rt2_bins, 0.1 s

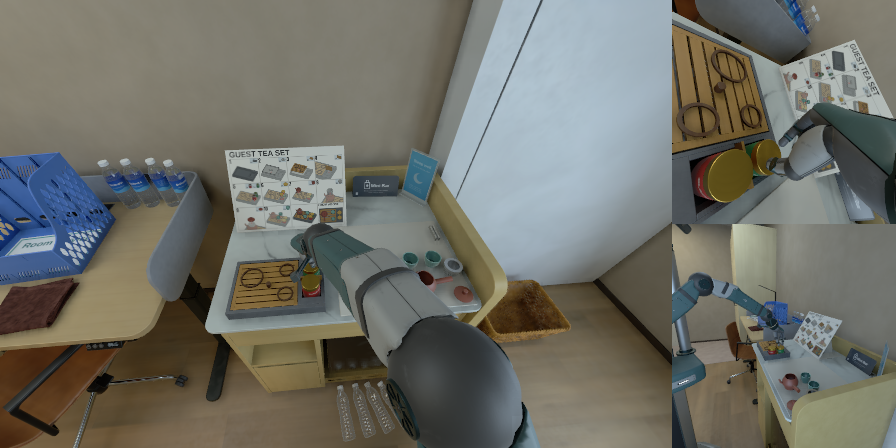R 137 679 94, 21 3 -98, -16 99 -1, 13, tips 17 28 125, 15 68 126, 6 43 74. Base. Head 60 45. Camera -20 244 695, 35 62 -70, 87 -50 0

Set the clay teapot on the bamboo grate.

0 128 128 128 128 128 128 223 128 128 128 128 128 128 128 128 128 128 128 128 128 128
